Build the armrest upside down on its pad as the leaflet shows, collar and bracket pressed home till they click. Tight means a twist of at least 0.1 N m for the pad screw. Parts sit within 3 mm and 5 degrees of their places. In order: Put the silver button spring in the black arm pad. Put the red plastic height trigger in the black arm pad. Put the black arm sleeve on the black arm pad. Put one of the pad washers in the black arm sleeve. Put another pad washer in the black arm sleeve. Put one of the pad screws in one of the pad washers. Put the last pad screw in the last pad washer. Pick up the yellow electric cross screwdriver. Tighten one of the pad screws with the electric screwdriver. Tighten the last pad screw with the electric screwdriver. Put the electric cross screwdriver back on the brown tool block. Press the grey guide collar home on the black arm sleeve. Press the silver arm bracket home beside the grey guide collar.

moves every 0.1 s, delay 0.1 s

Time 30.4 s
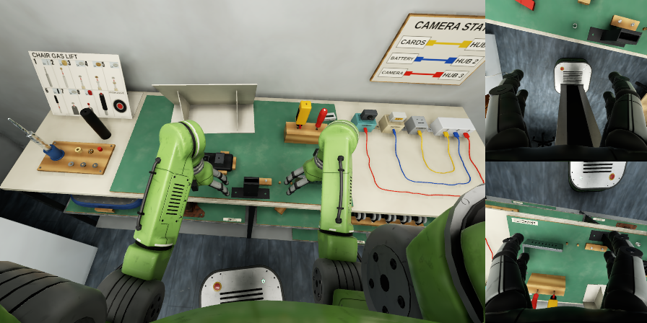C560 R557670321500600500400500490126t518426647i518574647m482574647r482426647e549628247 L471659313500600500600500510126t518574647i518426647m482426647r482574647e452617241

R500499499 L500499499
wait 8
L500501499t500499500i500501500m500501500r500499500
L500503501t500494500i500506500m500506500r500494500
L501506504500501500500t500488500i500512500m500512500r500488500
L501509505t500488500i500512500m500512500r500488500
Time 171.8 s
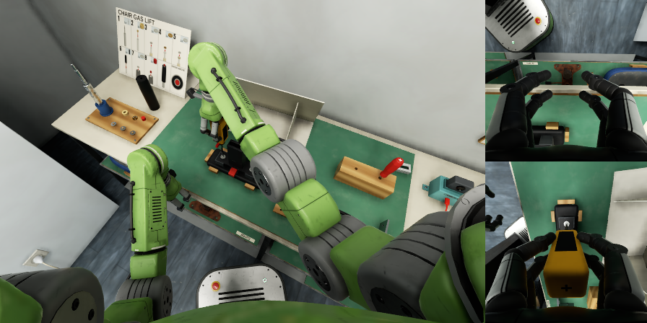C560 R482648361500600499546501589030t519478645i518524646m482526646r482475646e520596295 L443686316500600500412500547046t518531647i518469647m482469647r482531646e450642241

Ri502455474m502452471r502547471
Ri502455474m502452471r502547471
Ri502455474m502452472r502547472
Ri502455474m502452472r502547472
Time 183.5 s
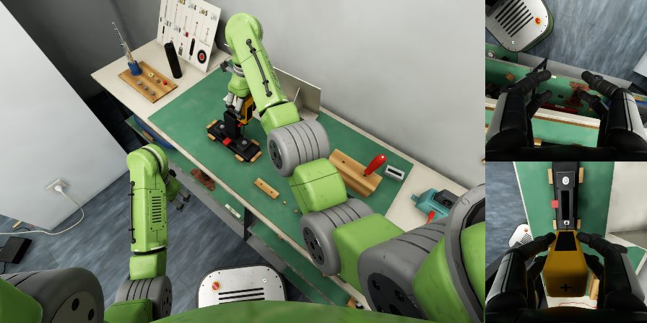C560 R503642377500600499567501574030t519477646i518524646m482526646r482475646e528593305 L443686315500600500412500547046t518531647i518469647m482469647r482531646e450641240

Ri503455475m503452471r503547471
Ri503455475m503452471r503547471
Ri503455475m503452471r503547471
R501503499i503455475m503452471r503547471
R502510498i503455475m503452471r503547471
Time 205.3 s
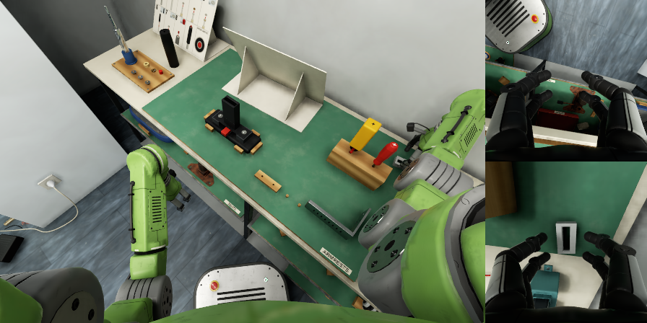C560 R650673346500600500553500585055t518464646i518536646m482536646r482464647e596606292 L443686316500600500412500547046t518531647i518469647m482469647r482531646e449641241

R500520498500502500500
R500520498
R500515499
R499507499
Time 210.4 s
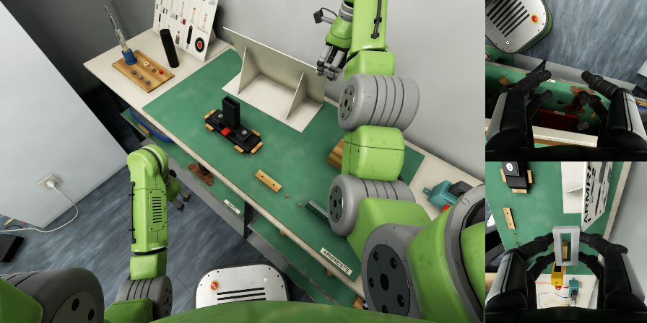C560 R563611386501600500562500578031t518478645i518524646m482524646r482477646e557572313 L443686315500600500412500547046t518531647i518469647m482469647r482531646e450642240

R446507504500501501500
R446509502500502501500
R447511501
R448513499501501500500e475510502
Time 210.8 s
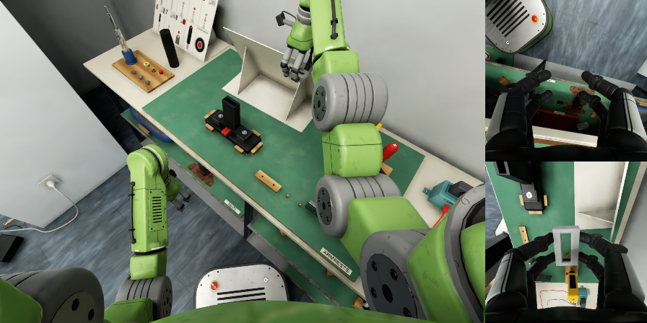C560 R540614388500600499564500577031t518478645i518524646m482524646r482477646e546572314 L443686315500600500412500547046t518531647i518469647m482469647r482531646e450642240

R448516497501501500500e475512501
R449518495e475512500
R450518494501501501500e476511500 Le500500502
R451521492500502501500e476512499 Le500498501
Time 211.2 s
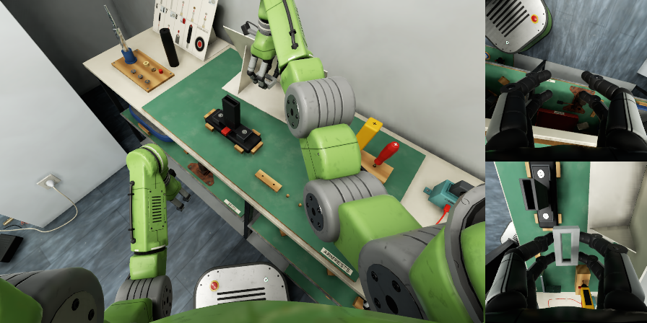C560 R514622387501600500566500576031t518478645i518524646m482524646r482477646e532577314 L443685315500600500412500547046t518531647i518469647m482469647r482531646e450641241

R453522491
R461520491501501500500
R471516491
R484509494
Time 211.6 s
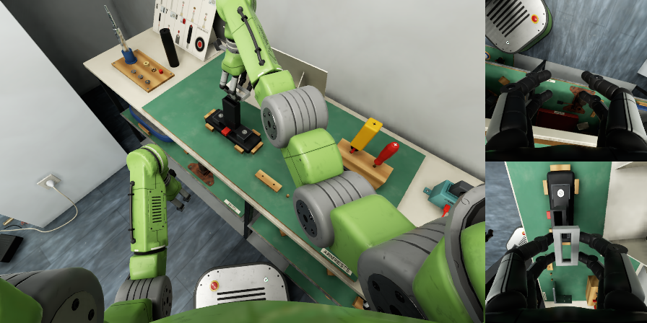C560 R498631385501600500567500574031t518478645i518524646m482524646r482477646e525580313 L443686315500600500412500547046t518531647i518469647m482469647r482531646e450641240

hold
R501499499500500501500
hold
hold
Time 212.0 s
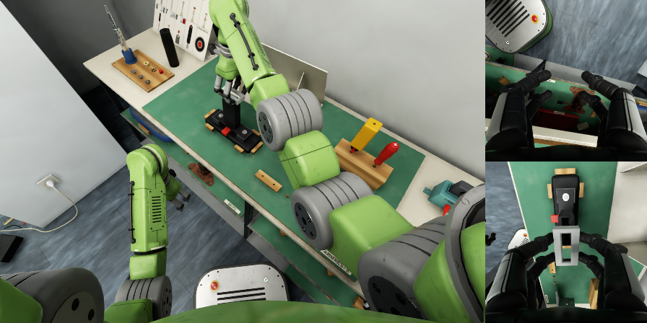C560 R495632384500600500567500574031t518478645i518524646m482524646r482477646e522582313 L443685315500600500412500547046t518531647i518469647m482469647r482531646e450641240

hold
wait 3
R502499498
hold
R502500499
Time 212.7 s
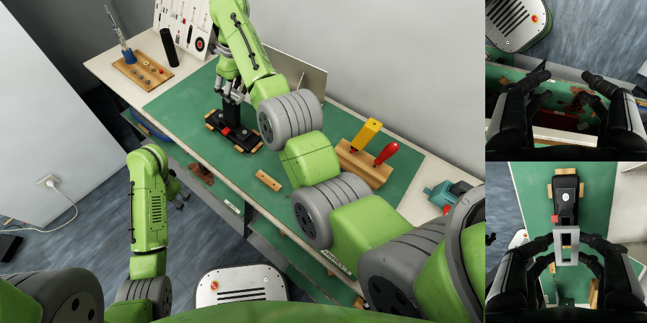C560 R495632384500600500567500574031t518478645i518524646m482524646r482477646e523582313 L443685315500600500412500547046t518531647i518469647m482469647r482531646e450641240

Rt500533484i500452471m500454472
hold
R500500499
R496507502
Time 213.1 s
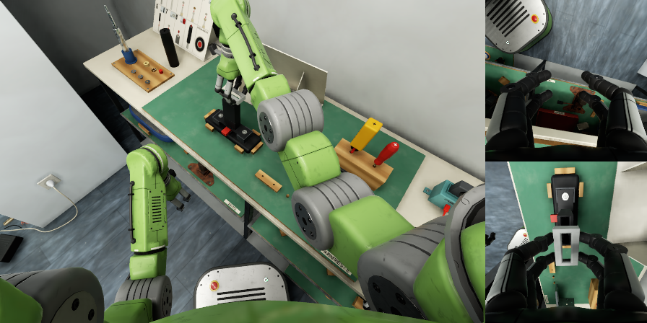C560 R496632384500600500567500574031t519477646i518524646m482524645r482477646e523582313 L443685315500600500412500547046t518531647i518469647m482469647r482531646e450641240

R492513506
R494513505
R497509501
R500507499
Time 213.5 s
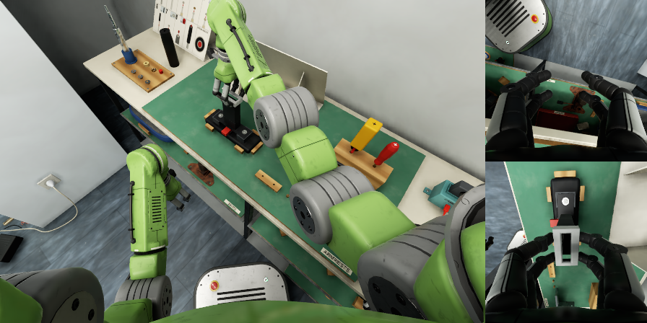C560 R493638386500600499567500574031t519477646i518524646m482524645r482477646e521583314 L443686315500600500412500547046t518531647i518469647m482469647r482531646e450641240

R501506498501499501500
hold
hold
hold
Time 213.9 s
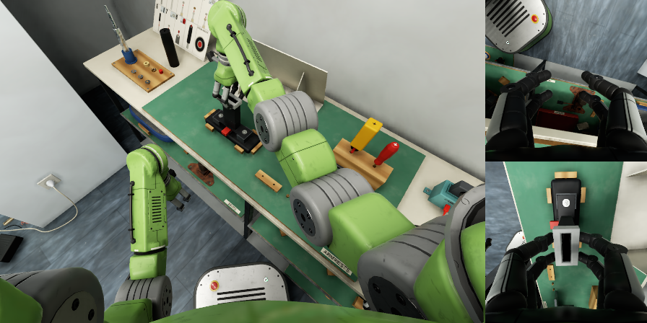C560 R493640386499600500566500575031t519477646i518524646m482524645r482477646e521584314 L443685315500600500412500547046t518531647i518469647m482469647r482531646e450641240

R501503499
R501506499
R500507498
R501508498
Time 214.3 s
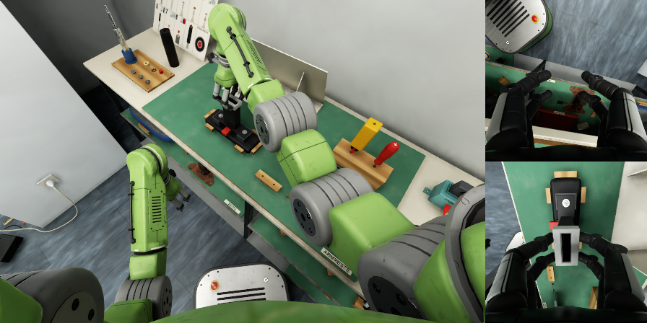C560 R493641387500600501566500575031t519477646i518524646m482524645r482477646e521585314 L443685315500600500412500547046t518531647i518469647m482469647r482531646e450641241

R501510498
R501513498
R501514498
R501515498t500534483i500453473m500455474
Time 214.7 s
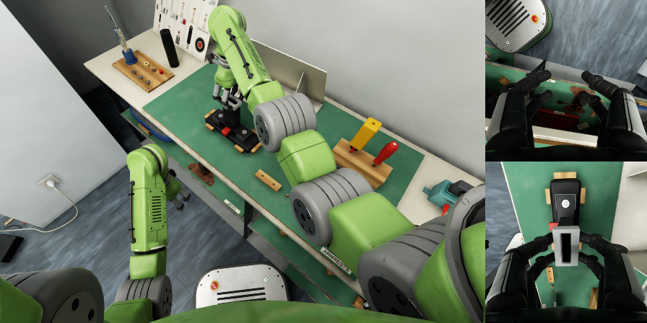C560 R492642388499600502566499575031t519477645i518524646m482524645r482477645e521586316 L443685316500600500412500547046t518531647i518469647m482469647r482531646e450641242

hold
hold
R501510498
R501506498
R501503498
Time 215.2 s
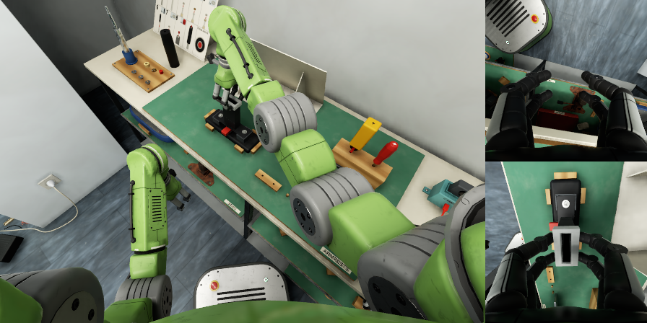C560 R492642388499600501566500575031t519477645i518524646m482524645r482477645e521586316 L443686316500600500412500547046t518531647i518469647m482469647r482531646e450641242

R501500498
R501498498
R501497498
hold
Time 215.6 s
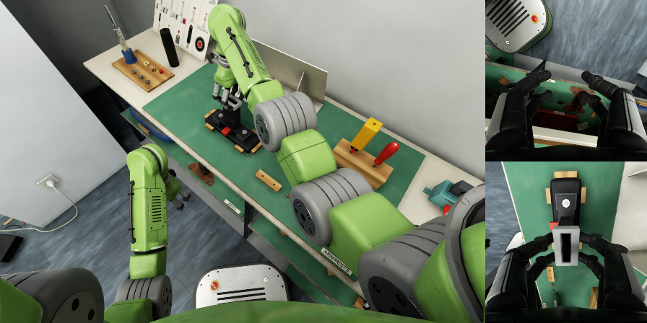C560 R493641386500600500566500575031t519477646i518524646m482524645r482477646e521585314 L443685315500600500412500547046t518531647i518469647m482469647r482531646e450641240

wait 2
R501498498t500518493i500473490m500474490r500526490
R501499498t500499500i500499500m500499500r500501500
R501500498i500501500m500501500r500499500
Rt500499500i500501500m500501500r500499500
Rt500499500i500501500m500501500r500499500
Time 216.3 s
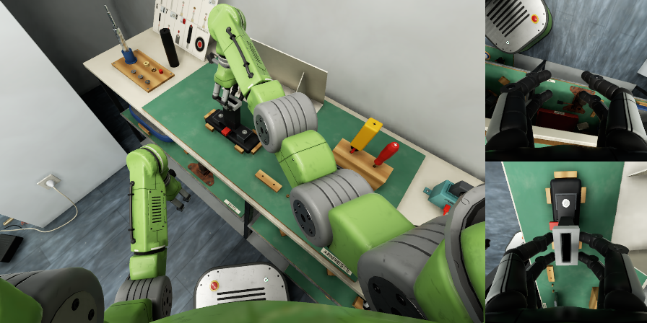C560 R493641386500600500566500575036t519475646i518527646m482527646r482475646e521585314 L443685315500600500412500547046t518531647i518469647m482469647r482531646e450641240

Rt500498500i500501500m500501500r500498500
Rt500491500i500508500m500508500r500490500
Rt500491500i500510500m500510500
Ri500507500m500507500
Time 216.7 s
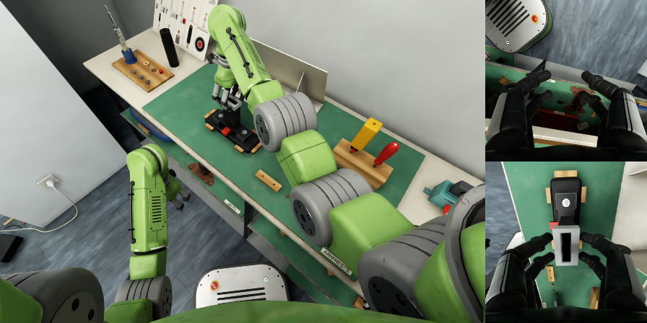C560 R493642386500600500566500575048t519468646i518532646m482532646r482468646e521585314 L443685315500600500412500547046t518531647i518469647m482469647r482531646e450641240

Ri500503500r500497500
R501497499t500502501i500497501m500497501r500503501 L498498500
R501486499500499500500t500508501i500491501m500491501r500509501e499495501 L489494507500497500500
R501476498500494500500t500511500i500488500m500489500r500511500e499492503 L478488515500495500500
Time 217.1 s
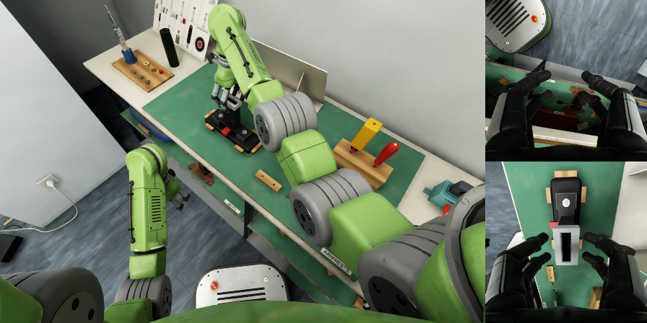C560 R493639386500600500566500575049t519468647i518533647m482533647r482468647e521584314 L441685317500600500411500545046t518531647i518469647m482469647r482531646e450641242

R502478495500482500500t500504499i500493498m500494499r500506498e500494499 L467482518500493500500e496494514
R504485491500471500500t500516495i500477492m500477493r500523492e502500496 L460479516500492500500e489493529
R505489488500466500500t500502500i500497500m500497500r500503500 L456477512500491500500
R506491486500464500500t500509498i500487497m500487497r500513497 L455476507500491501500
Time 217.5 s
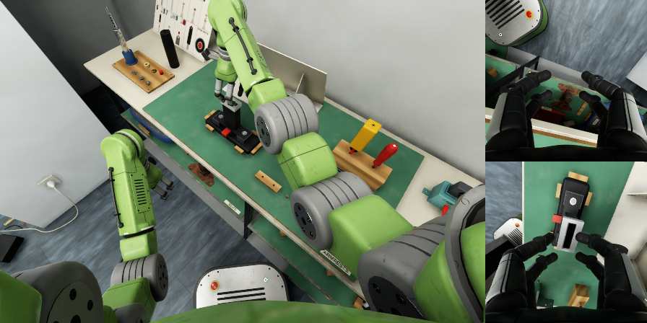C560 R494633383499600501533500594017t519482644i518515643m482515643r482485643e522586312 L424677324501600500406501535046t518531647i518469647m482469647r482531646e445638253

R507493484500464500500t500495503i500508504m500508504r500492504 L456477501500491501500
R507494484499464500500i500506502m500506502 L456476496500492501500
R507495484499464499500 L456477490500492501500
R507496484500463499500 L458478486500491501500
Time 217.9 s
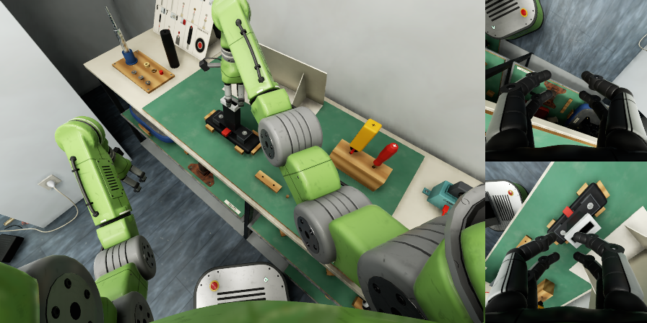C560 R496631378499600500486499599027t519478647i518521646m482521646r482479646e524589309 L407668324500600500403500524046t518531647i518469647m482469647r482531646e440633258

R507496484500464500500 L466482484500493501500
R507496484499464500500 L475487485500495501500
R508497484499464500500 L488492491
R508497484499464500500
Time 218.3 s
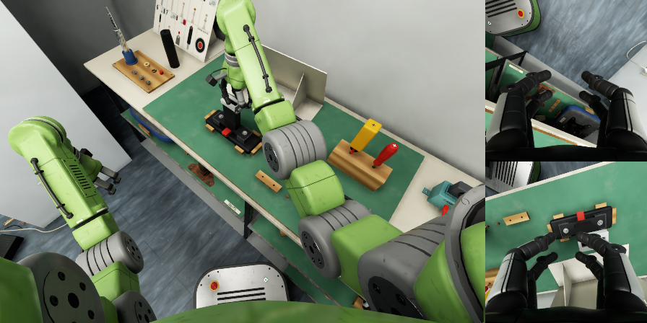C560 R499629370499600501431499572029t519477647i518523646m482523646r482478647e526593302 L393662318500600501401500514046t518531647i518469647m482469647r482531646e434627259

R508497484499464500500 L501499499
R507498484499465500500 L501500499
R506498486500469499500e506482485 Le503481497
R505498489500476499500e505479487 Le503480497
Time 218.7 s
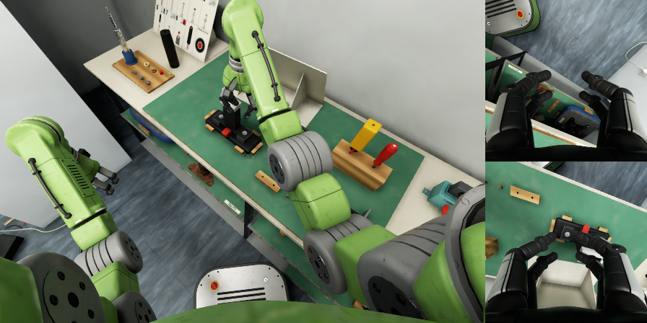C560 R501628364500600500404500529029t519477647i518523646m482523646r482478647e529591296 L393662318500600500401500514046t518531647i518469647m482469647r482531646e434627258

R503498494500487500500 Le503480497
R502499497499496500500 Le503480497
Le503480497
R501500500 Le503480497
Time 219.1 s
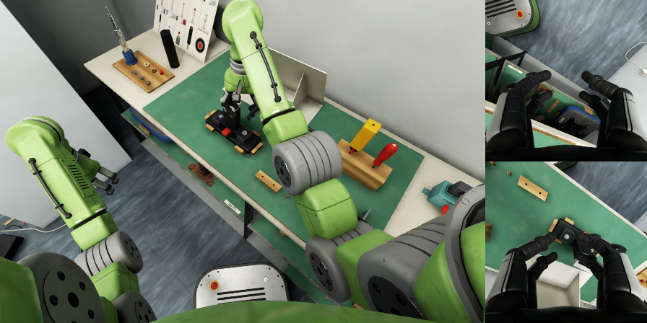C560 R502628363500600500401500517029t519477647i518523646m482523646r482478647e529589294 L393662318500600500401500514046t518531647i518469647m482469647r482531646e434627259

Le503480497
Le503480497
Le503480497
hold
L502498499
hold
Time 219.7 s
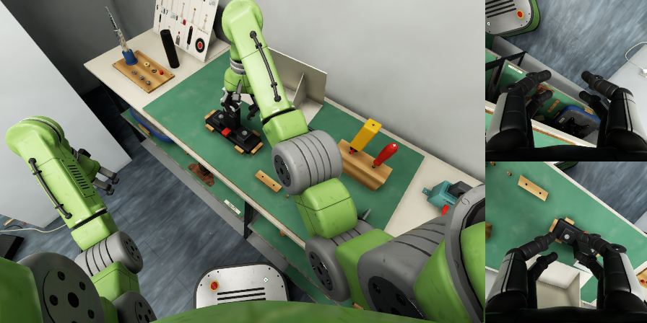C560 R502628363500600499402500517029t519477647i518523646m482523646r482478647e529589295 L393662318500600500401500514046t518531647i518469647m482469647r482531646e434627259

hold
hold
B500501498
B501504492
B503509483
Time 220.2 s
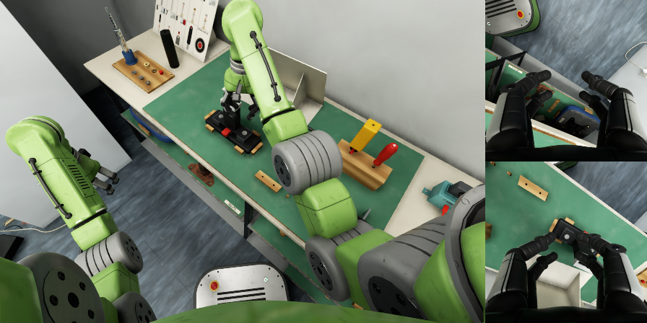C560 R502628363500600499402500517029t519477647i518523646m482523646r482478647e529589294 L393661318500600500401500514046t518531647i518469647m482469647r482531646e434627259

L500500499 B504514475
B506518467
B507522458
B509527450
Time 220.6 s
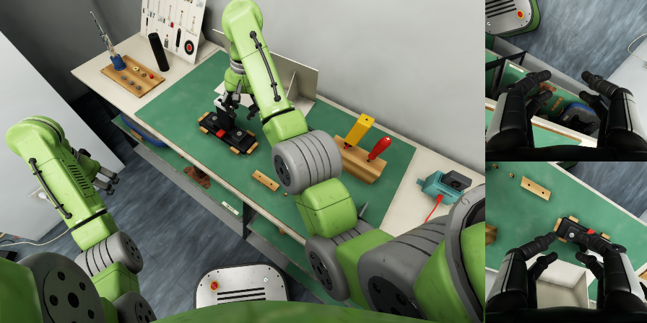C560 R502628363500600499402500517029t519477647i518523646m482523646r482478647e529589295 L393662318500600500401500514046t518531647i518469647m482469647r482531646e433627260

B510530444
B511533439
B512536433
B514538428
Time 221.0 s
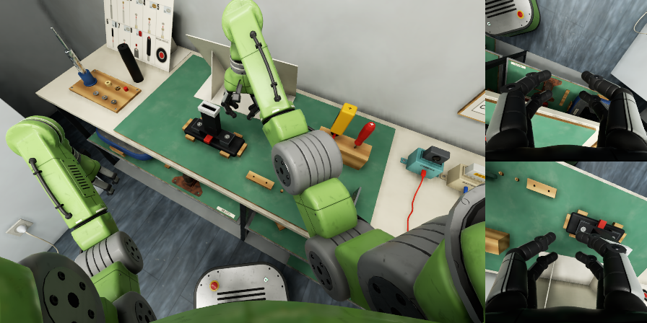C560 R502628363500600499402500517029t519477647i518523646m482523646r482478647e529589295 L393662318500600500401500514046t518531647i518469647m482469647r482531646e434627259

B515540424
B515542421
B515543420
B515543418
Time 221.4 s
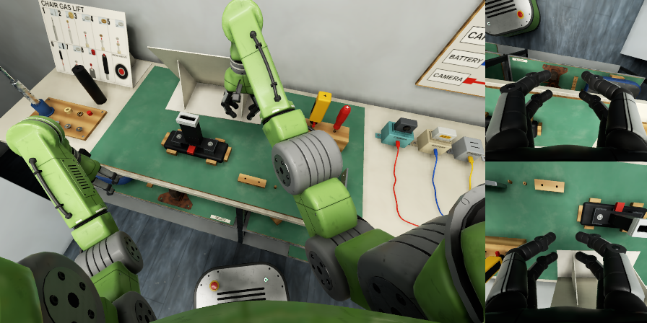C560 R502628363500600499402500517029t519477647i518523646m482523646r482478647e529589294 L393662318500600500401500514046t518531647i518469647m482469647r482531646e433627261

B515542419
B515542420
B515542422
B515540425
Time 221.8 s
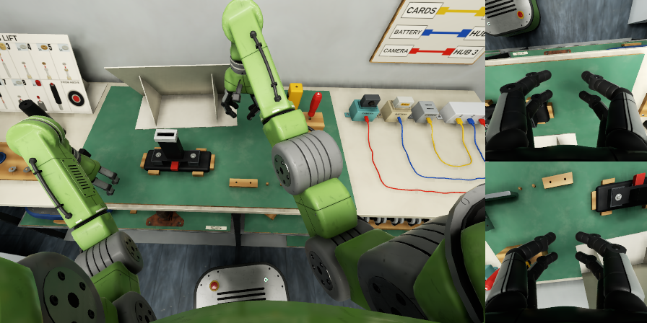C560 R502628363500600500402500517029t519477647i518523646m482523646r482478647e530589295 L393662318500600500401500514046t518531647i518469647m482469647r482531646e435627259

B514538428
B512535434
L502498499500499500500 B511533438
B510529445
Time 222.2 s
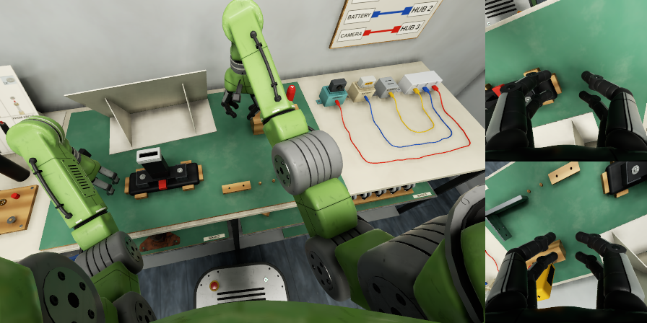C560 R503628363500600499402500517029t519477647i518523646m482523646r482478647e530589294 L393662317500600500401500514046t518531647i518469647m482469647r482531646e434627260

L502499499500500500500 B508526452
B507522460
L501498499 B506518467
B504513475
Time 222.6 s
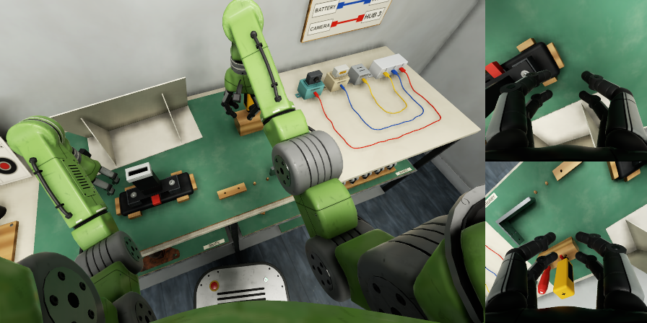C560 R502628363500600499402500517029t519477647i518523646m482523646r482478647e530589294 L393662317500600500401500514046t518531647i518469647m482469647r482531646e435627259

B502508484
B501504493
hold
hold
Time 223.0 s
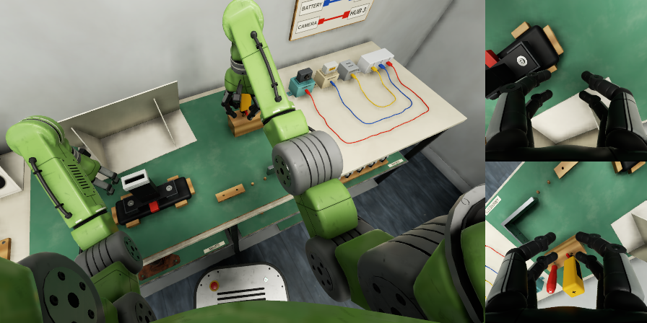C560 R503628363500600499402500517029t519477647i518523646m482523646r482478647e530589294 L393662317500600500401500514046t518531647i518469647m482469647r482531646e435627258

hold
hold
hold
R501502499 L501502499
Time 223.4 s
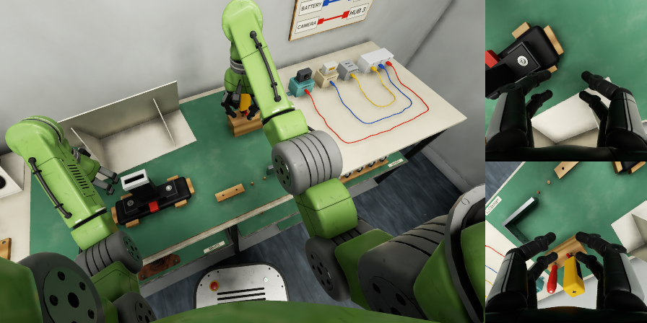C560 R502628363500600499402500517029t519477647i518523646m482523646r482478647e529589295 L393662318500600500401500514046t518531647i518469647m482469647r482531646e434627259

R501504499e500505501 L501503499e500505501
L501502499
hold
hold
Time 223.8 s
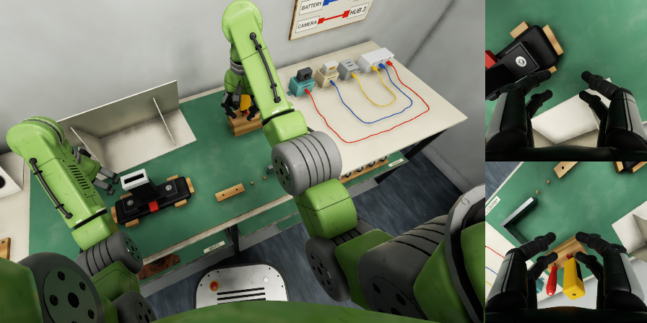C560 R502629363500600499402500517029t519477647i518523646m482523646r482478647e529589295 L393662318500600500401500514046t518531647i518469647m482469647r482531646e434627259

hold
R510505496500490500500
R519512494500479500500e510509492
R525516493500472500500e513512490
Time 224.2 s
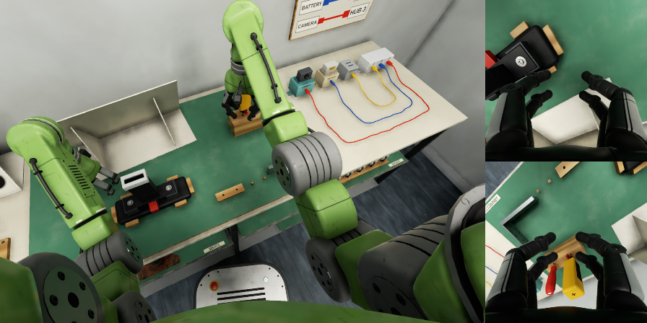C560 R505630362500600499400500507029t519477647i518523646m482523646r482478647e532591293 L393662317500600500401500514046t518531647i518469647m482469647r482531646e435627259

R527517493500468501500e514514489
R528519493500467500500e513517490
R528519493500467500500e512519490
R528519492500466500500e512518490
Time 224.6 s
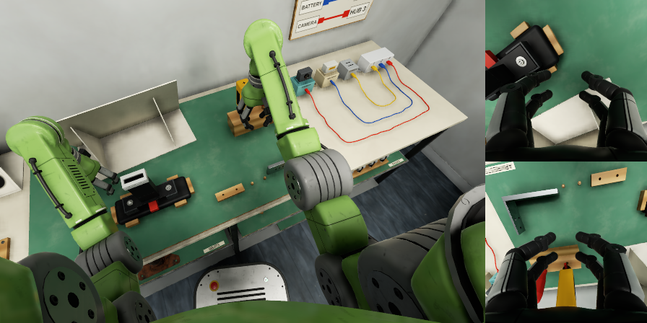C560 R516638359500600500408500460029t519477647i518523646m482523646r482477647e537598288 L393662318500600500401500514046t518531647i518469647m482469647r482531646e434627259

R528519492500466500500
R528519492500466500500e511516490
R528519492500466500500
R528519492501466500500e510515490
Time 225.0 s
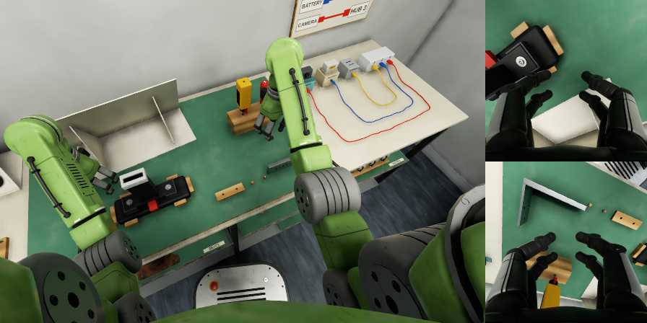C560 R526645357500600500435499424029t519477647i518523646m482523646r482477647e541603284 L393661318500600500401500514046t518531647i518469647m482469647r482531646e434626259

R528519492501467500500
R528519492500466500500
R528519493500466499500
R528519493500466499500
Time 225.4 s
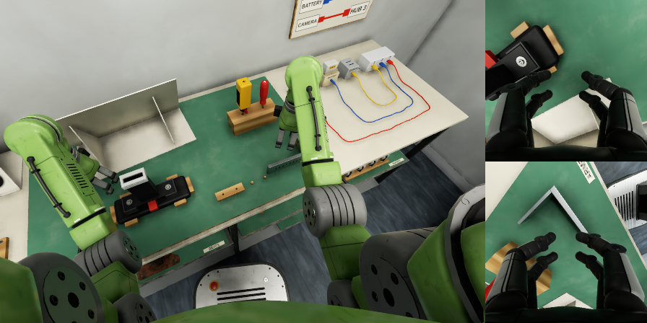C560 R540654353499600500487500401029t519477647i518523646m482523646r482477647e547613279 L393661318500600500401500514046t518531647i518469647m482469647r482531646e434626259

R527519492500467500500
R523515493501472500500
R517511495501479500500
R509506497500488500500
